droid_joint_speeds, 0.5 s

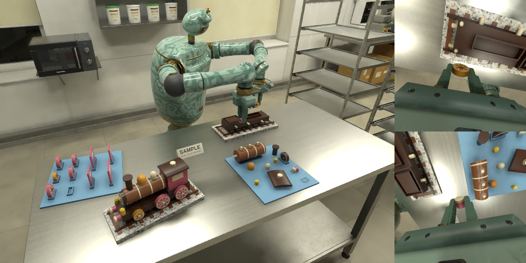R joints 120 58 -101 103 -117 114 -43, 500 -311 179, 0 0 -100, 76 -65 0, 20. L joints 109 16 -99 95 127 -99 68, 484 26 106, 0 0 -100, -65 -76 0, 37. Torso joints 254. Base. Camera 747 -1293 719, -37 77 -52, 91 42 -1

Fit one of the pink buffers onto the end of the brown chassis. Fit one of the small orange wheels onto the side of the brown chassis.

[0.00, 0.00, 0.00, 0.00, 0.00, 0.00, 0.00, 0.86, -0.18, -0.09, -0.09, 0.02, -0.24, 0.14, 0.07, 0.71, 0.000, 0.000, 0.000, 0.000]
